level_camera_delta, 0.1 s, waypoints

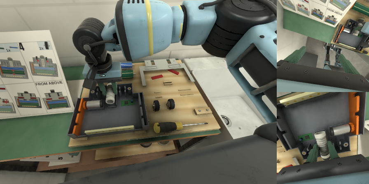R -112 334 265, 0 100 -1, -99 0 -11, 31. L -320 101 94, 0 100 0, 98 0 21, 110. Base. Head -12 52. Camera 412, 0 79 62, 100 0 0

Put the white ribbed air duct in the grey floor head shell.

R500502500500500500489 L500500500 B499500500 E502500
